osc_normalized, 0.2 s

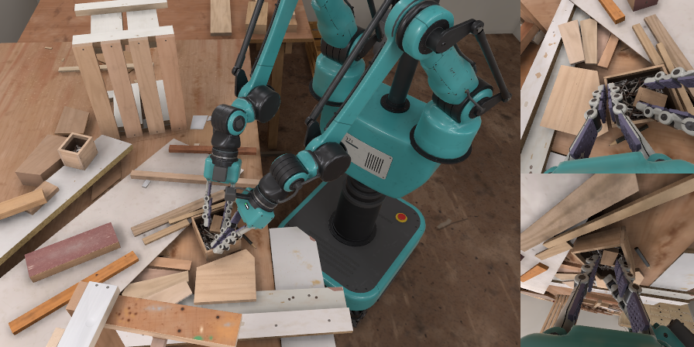R 621 -133 49, 47 25 -85, -53 85 -5, 32. L 669 -75 49, 60 -29 -75, -43 -90 0, 4. Camera 1046 348 943, -52 -42 -75, -65 76 3

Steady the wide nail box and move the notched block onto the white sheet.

[0.000, 0.001, 0.002, 0.000, 0.000, 0.000, 1.00, 0.000, 0.000, 0.000, 0.000, 0.000, 0.000, 1.00]
